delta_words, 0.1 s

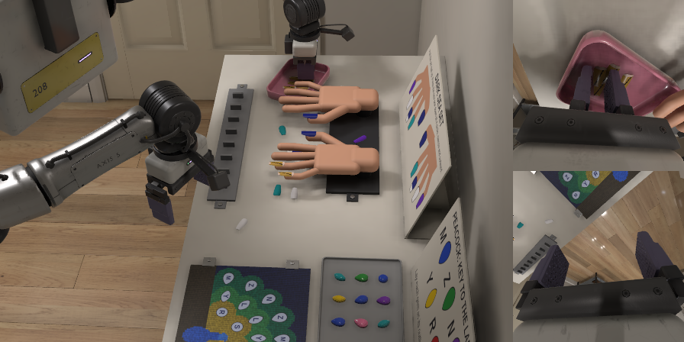R -178 957 1003, 0 100 0, -58 0 -81, 94. L 45 1207 1679, 0 100 0, -10 0 -99, 21. Base. Camera 1232, -4 67 74, 100 6 0

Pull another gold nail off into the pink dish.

R right 0 L up 2 open 9 B500500500
